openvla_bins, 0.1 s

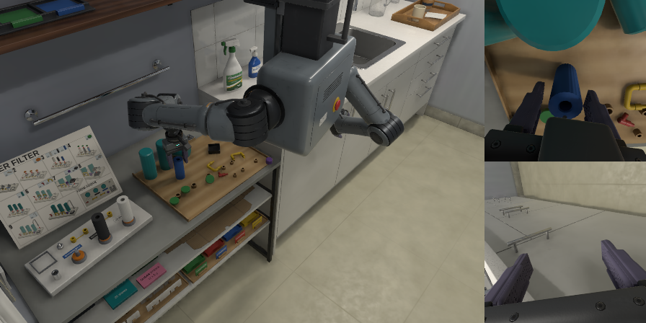R 488 -172 1819, 43 16 89, -36 93 1, 94. L -270 2 1578, 0 76 65, 86 -33 39, 56. Base. Camera 1118, 0 -76 -65

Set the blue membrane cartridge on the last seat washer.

128 128 128 128 128 128 255 128 128 128 128 128 128 153 128 128 128
